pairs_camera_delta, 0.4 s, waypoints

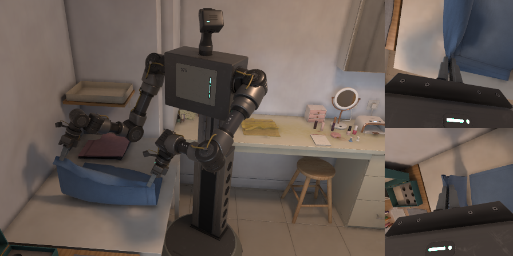R -608 140 1443, -43 89 16, 5 -16 99, 4. L -202 264 1457, -48 85 23, 5 -23 97, 6. Base. Camera 1062, 3 -89 -46

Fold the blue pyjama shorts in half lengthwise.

R: position x=+1 y=+34 z=-68 rotation rx=-0.6 ry=-4.0 rz=-1.7 grip=-4 | L: position x=+4 y=+22 z=-42 rotation rx=+0.0 ry=-3.6 rz=-1.8 grip=-1 | base forward=-30 left=+1 turn_left=-3.9
